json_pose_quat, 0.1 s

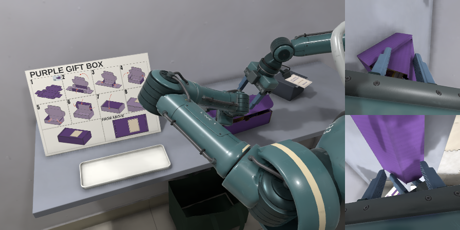R 508 -12 990, 20 35 -92, -97 -7 -23, 70. L 540 80 931, 73 -8 -68, 61 -38 69, 46. Base. Camera -182 501 1569, 74 -26 -62, -34 -94 -1
{"right": {"position": [0.508, -0.012, 0.990], "rotation": [0.200, -0.729, 0.653, 0.044], "gripper": 0.070}, "left": {"position": [0.540, 0.080, 0.931], "rotation": [0.251, 0.771, 0.497, 0.309], "gripper": 0.046}, "base": [0.000, 0.000, 0.000]}

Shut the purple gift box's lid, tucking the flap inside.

{"right": {"position": [0.511, -0.012, 0.989], "rotation": [0.200, -0.728, 0.654, 0.045]}, "left": {"position": [0.543, 0.082, 0.915], "rotation": [0.244, 0.774, 0.500, 0.302], "gripper": 0.047}}
